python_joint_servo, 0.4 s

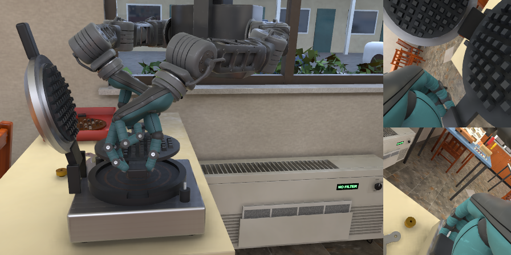R joints 91 -6 -94 27 131 -87 -95, 608 69 1014, 6 4 -100, -58 82 0, 28, tips 16 25 124, 25 67 125, 6 67 126, -10 43 56. L joints 84 15 -70 27 84 -51 -57, 827 220 1019, 35 24 -91, -57 82 0, 28, tips 15 -24 124, 24 -66 125, 6 -66 125, -10 -43 56. Torso joints 339. Base. Camera 1284 560 1261, -85 -43 -29, -46 89 2
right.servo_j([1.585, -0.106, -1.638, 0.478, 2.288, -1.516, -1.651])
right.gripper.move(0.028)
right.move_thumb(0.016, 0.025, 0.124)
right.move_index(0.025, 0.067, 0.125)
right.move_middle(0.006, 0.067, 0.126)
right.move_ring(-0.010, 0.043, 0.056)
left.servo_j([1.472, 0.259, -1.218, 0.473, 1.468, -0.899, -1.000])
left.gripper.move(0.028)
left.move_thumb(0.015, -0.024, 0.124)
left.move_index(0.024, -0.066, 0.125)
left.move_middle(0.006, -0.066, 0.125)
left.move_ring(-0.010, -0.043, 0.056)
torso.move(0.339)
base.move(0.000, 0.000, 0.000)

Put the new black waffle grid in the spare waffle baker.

right.servo_j([1.604, -0.115, -1.654, 0.461, 2.310, -1.529, -1.653])
right.gripper.move(0.013)
right.move_thumb(0.019, 0.058, 0.111)
right.move_index(0.022, 0.050, 0.120)
right.move_middle(0.005, 0.050, 0.119)
left.servo_j([1.497, 0.250, -1.243, 0.452, 1.498, -0.909, -1.009])
left.gripper.move(0.013)
left.move_thumb(0.018, -0.059, 0.111)
left.move_index(0.022, -0.050, 0.119)
left.move_middle(0.005, -0.049, 0.118)
torso.move(0.292)
